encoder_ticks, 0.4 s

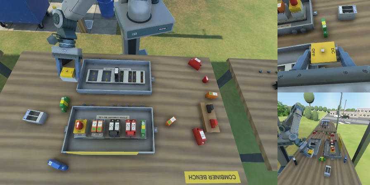R joints 21 46 -52 113 109 55 62, 436 -465 79, 65 -27 -71, -39 -92 0, 69. Torso joints 503. Base. Camera 862 -293 606, -42 18 -89, 31 95 5
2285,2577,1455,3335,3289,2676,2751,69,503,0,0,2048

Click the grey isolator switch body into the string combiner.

2357,2604,1470,3256,3120,2879,2624,59,504,0,0,2048
